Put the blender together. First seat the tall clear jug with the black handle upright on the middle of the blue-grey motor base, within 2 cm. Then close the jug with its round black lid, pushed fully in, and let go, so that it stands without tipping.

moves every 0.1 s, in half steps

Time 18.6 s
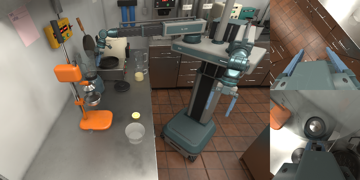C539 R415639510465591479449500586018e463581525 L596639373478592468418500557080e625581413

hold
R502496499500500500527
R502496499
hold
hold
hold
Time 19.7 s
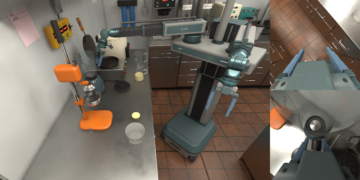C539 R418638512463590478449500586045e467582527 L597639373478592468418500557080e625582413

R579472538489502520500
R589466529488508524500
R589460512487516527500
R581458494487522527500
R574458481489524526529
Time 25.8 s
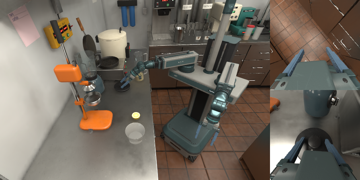C539 R460690509427567491488500599074e531648520 L597706373478592468418500557080e625648413

hold
R502498499500500500460
R502498501500500500460
R501498502500500500460
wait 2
R502496499500500500460
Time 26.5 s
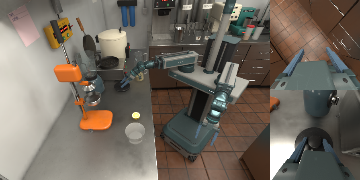C539 R460690509427568491488500599051e530648520 L597706373478592468418500557080e625648413

R502496499500500500460
R502496499500500500490
R502498501500500500490
R502498501500500500490
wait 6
R500496500
hold
hold
hold
hold
R502490501 L501492502
R502482501e501486502 L501484502e500486500
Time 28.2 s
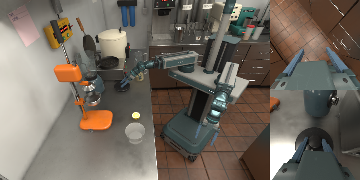C539 R460690509427567491488500599050e531647520 L597705373478592468418500557080e625647414

R501474502e500478500 L502476501e500478500
R500468500e500472500 L502470499e500472500
R502460499e500464500 L502462499e500464500
R502454501e502458501 L502456499e500458500
R502448501e502456501 L502448501e503456503
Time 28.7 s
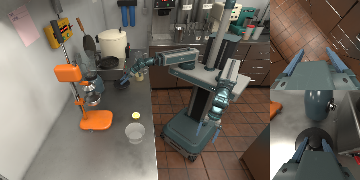C539 R460682509427567491488500599050e531639520 L597697373478592468418500557080e625639413

R502442501e504454501 L501444502e504454505
R502438499e506454500 L501440502e504454507
R502440499e504454501 L500440500e503454503
R501442502e502454501 L502442499e502454501
R501444502e502454501 L502442499e502454501
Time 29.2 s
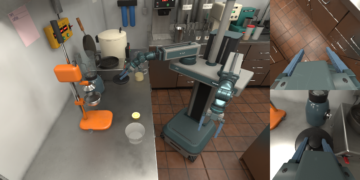C539 R460668509425566491488500599050e531627520 L597684373477591466418500557080e625627414

R501444502e501454502 L502444501e501454502
R502446499e502454499 L501444502e501454502
R502446499e500454500 L501444502e500454500
R502446501e502454499 L502444499e500454500
R502444501e502454501 L502442499e502454501
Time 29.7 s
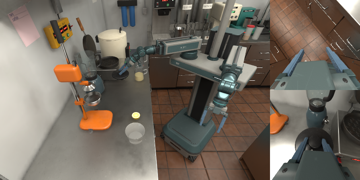C539 R460657508426566491488500599050e531614520 L597673373477591467418500557080e625614414

R502444501e502454501 L502442501e501454502
R500444500e502454501 L502442501e501454502
R500442500e502454501 L501442502e501454502
R502442501e502454501 L500442500e501454502
R502442501e504454501 L502440499e501454502
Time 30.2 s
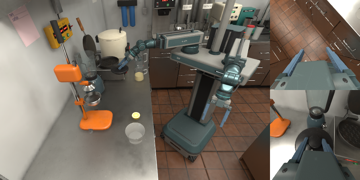C539 R460645508425566491488500599050e531602520 L597660373477591466418500557080e625602414

R502446501e500454500 L502444501e500454500
R502446501501500496500e500454500 L502444501e500454500
R502446501e500454500 L501444502e500454500
R500444500e500454500 L502442499e501454502
R500442500e502454501 L502440501e502454501
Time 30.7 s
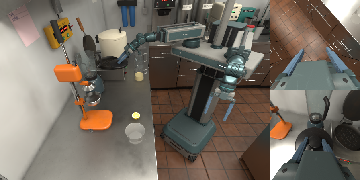C539 R460632509425566491488500599050e531589520 L597648373477591467418500557080e625589414

R502444501e502454501 L502442501e501454502
R502444501e502454501 L502440501e501454502
R502446501e500454500 L502444499e499454498
R502446499e500454500 L502444499e499454498
R502444501e502454501 L501442502e500454500
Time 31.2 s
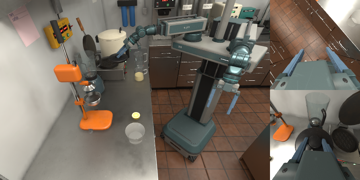C539 R460618509425566491488500599050e531577520 L597634373477591467418500557080e625577414

R502444501e502454501 L501440502e501454502
R502446501e501454502 L502442501e500454500
R502444499e500454500 L502442499e500454500
R502446499e500454500 L502444499e500454500
R502450501e498454501 L502448501e498454499
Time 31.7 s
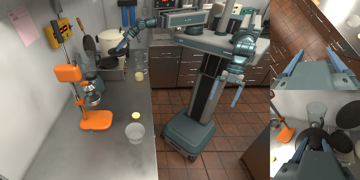C539 R460607508425566491488500599050e531564520 L597623373477591466418500557080e625564414

R501456502e494454502 L502454501e496454495
R501464502e496462501 L501464502e496462495
R502476501e498476501 L500476500e498476499
R502486501e500488500 L502486501e500488500
hold
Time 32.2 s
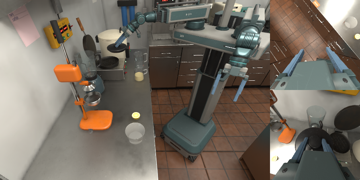C539 R460598509427567491488500599050e531556520 L597614373478592468418500557080e625556413

R502496501 L502496501
hold
hold
R485496498
R465496495500498500500
R440498492
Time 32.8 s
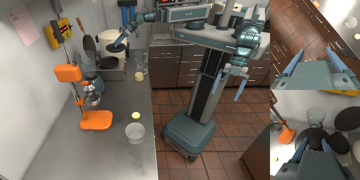C539 R456598508426567491487500599050e527556519 L597614373478592468418500557080e625556414

R421498491500498500500
R404496490500496500500
R395496488
R392496487500496500500
R392496487
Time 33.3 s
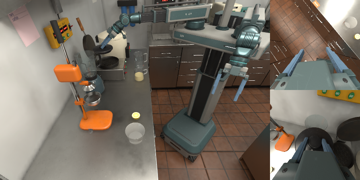C539 R431599505427567489485500599050e502556516 L597614373478592468418500557080e625556414

R395494488500498500500
R395494488500496500500
R404496490
R414496491
R438494493501498502500
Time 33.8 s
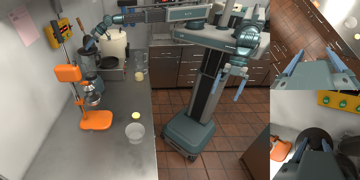C539 R406599502428568487482500598050e475556513 L597614373478592468418500557080e625556414

R462494496
R483494499
hold
hold
R504496501
hold
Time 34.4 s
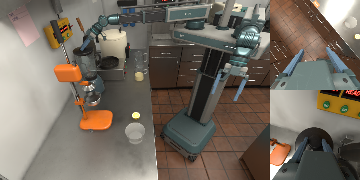C539 R399598501427567487481499598050e470556513 L597614373478592468418500557080e625556414

hold
hold
R505496503
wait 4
L502500501
R504498501
R504500501 L502502501
R502502499 L502504501
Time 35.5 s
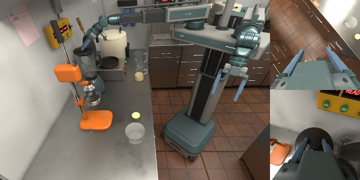C539 R399599501427567487481499598050e470556513 L597614373478592468418500557080e625556414

R502502499 L502504501
R502502501 L502504501
R504504501 L504504501
R502504501 L504506501
R502506501 L502508499
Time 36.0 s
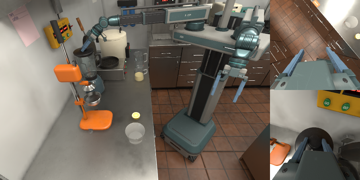C539 R399601501427567487481500598050e470558513 L597616373478592468418500557080e625558414

R502506501 L502508499
R504506501 L502508501
R504506501 L504508501
R502506501 L502508501
R502506501 L502508501
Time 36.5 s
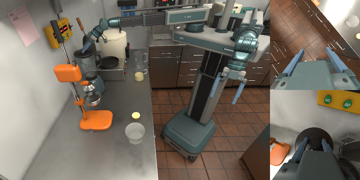C539 R399603501427567487481499598050e470561513 L597619373478592468418500557080e625561414

R502506501 L502508501
R504506501 L504508501
R504506501 L504508501
R502506501 L502508501
R500498500500500500500 L500498500
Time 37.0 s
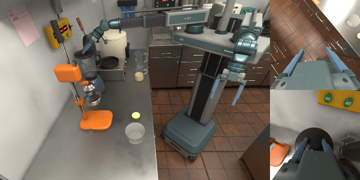C539 R399605501426566486481500598050e470563513 L597621373478592468418500557080e625563414

hold
hold
hold
hold
R502498501500500500525 L502498501
hold
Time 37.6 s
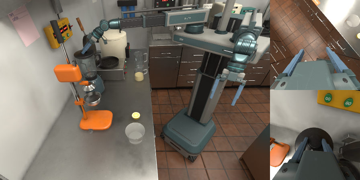C539 R399605501426566486481500598050e470563513 L597621373478592468418500557080e625563414

hold
hold
hold
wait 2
R513490503499500504500
R526478505497500511500
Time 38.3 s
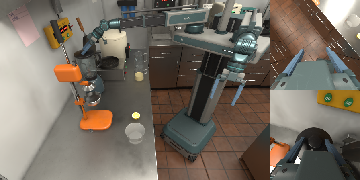C539 R399604501426566486481500598075e471563513 L597621373478592468418500557080e625563414

R555472510496500514500
R585472515497500513500
R607480520499500511500
R614488522
R610494521
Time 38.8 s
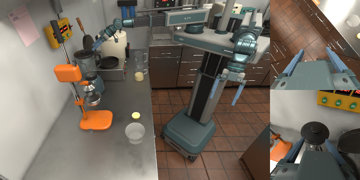C539 R420600505420558485481500598075e495563518 L597621373478592468418500557080e625563414

R608498522
R590498516
R566498513
R537498506
R516498504
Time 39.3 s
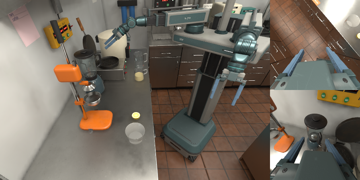C539 R440599508420558485481500598075e516563522 L597621373478592468418500557080e625563414

hold
hold
hold
hold
hold
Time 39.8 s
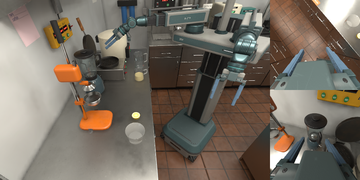C539 R440600509420558485481500598075e516563522 L597621373478592468418500557080e625563414

hold
hold
hold
hold
hold
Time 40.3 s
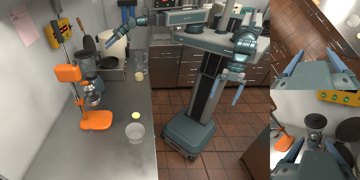C539 R440600509420558485481500598075e516563522 L597621373478592468418500557080e625563414

done
